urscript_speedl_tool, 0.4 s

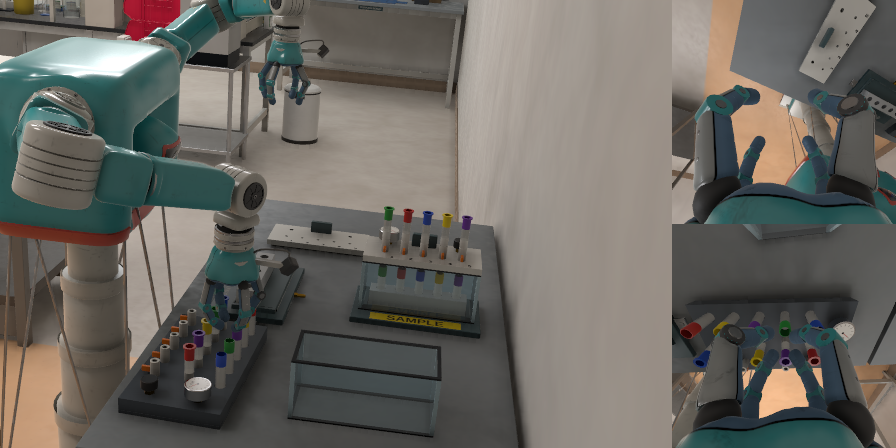R -115 620 1179, -1 100 0, -83 -1 -56, 27, tips 0 -23 122, 17 0 121, 0 17 121, -17 0 121. L -88 427 1908, -2 100 0, 89 1 -46, 71, tips 0 42 123, 42 0 123, 0 -42 123, -42 0 123. Base. Camera 1555, 3 36 93, 100 -8 0

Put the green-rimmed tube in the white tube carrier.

speedl(in_tool([-0.003, -0.003, 0.014, 0.00, -0.01, -0.04]), a=5) # right
rq_move(198) # right
set_thumb([0.000, -0.016, 0.015]) # right
set_index([0.055, 0.000, 0.028]) # right
set_middle([0.000, 0.055, 0.028]) # right
set_ring([-0.055, 0.000, 0.028]) # right
speedl(in_tool([0.123, -0.042, -0.086, -0.02, 0.01, 0.00]), a=5) # left
rq_move(112) # left
set_thumb([0.000, 0.000, 0.000]) # left
set_index([0.000, 0.000, 0.000]) # left
set_middle([0.000, 0.000, 0.000]) # left
set_ring([0.000, 0.000, 0.000]) # left
set_base([0.000, 0.000, 0.000])
